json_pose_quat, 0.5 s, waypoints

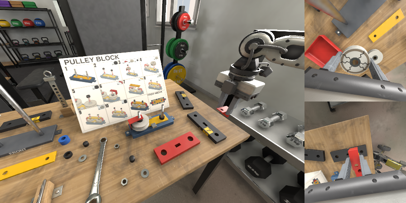R 438 -266 123, 0 0 -100, -91 -42 0, 25. L 257 545 123, 0 -1 -100, -52 -86 1, 75. Base. Head 0 36. Camera 128 0 377, 81 0 -58, -1 -100 0
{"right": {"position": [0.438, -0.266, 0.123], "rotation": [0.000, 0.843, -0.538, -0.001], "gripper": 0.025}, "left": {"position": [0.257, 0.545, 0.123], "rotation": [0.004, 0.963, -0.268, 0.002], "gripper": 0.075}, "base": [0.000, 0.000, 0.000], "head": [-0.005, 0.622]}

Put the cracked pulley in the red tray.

{"right": {"gripper": 0.001}, "left": {"position": [0.270, 0.669, 0.103], "rotation": [0.001, 0.978, -0.209, 0.001], "gripper": 0.065}, "head": [-0.004, 0.621]}
